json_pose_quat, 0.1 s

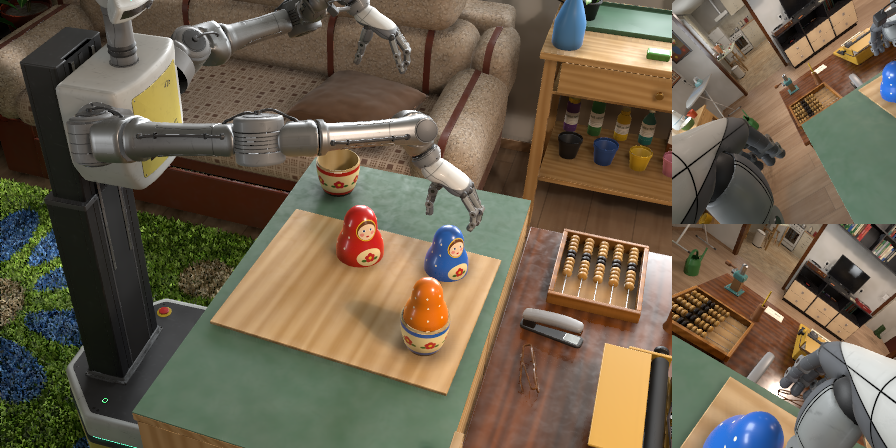R 850 -31 161, 0 0 -100, 99 -17 0, 85, tips 10 0 134, 25 101 136, 7 102 136, -11 102 131. L 581 342 315, 0 0 -100, -100 0 0, 104, tips 9 10 133, 25 -112 135, 6 -113 135, -11 -113 131. Base. Camera 1040 -1551 1297, -23 76 -61, 96 29 -1
{"right": {"position": [0.850, -0.031, 0.161], "rotation": [0.001, 0.764, 0.645, 0.000], "gripper": 0.085, "thumb": [0.010, 0.000, 0.134], "index": [0.025, 0.101, 0.136], "middle": [0.007, 0.102, 0.136], "ring": [-0.011, 0.102, 0.131]}, "left": {"position": [0.581, 0.342, 0.315], "rotation": [0.002, 0.707, -0.707, 0.000], "gripper": 0.104, "thumb": [0.009, 0.010, 0.133], "index": [0.025, -0.112, 0.135], "middle": [0.006, -0.113, 0.135], "ring": [-0.011, -0.113, 0.131]}, "base": [0.000, 0.000, 0.000]}

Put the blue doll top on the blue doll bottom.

{"right": {"position": [0.850, -0.031, 0.152], "rotation": [0.000, 0.765, 0.644, 0.001], "gripper": 0.086, "thumb": [0.011, 0.000, 0.134], "index": [0.025, 0.101, 0.135], "middle": [0.007, 0.101, 0.136]}, "left": {"position": [0.582, 0.342, 0.315]}, "base": [0.000, 0.000, 0.001]}
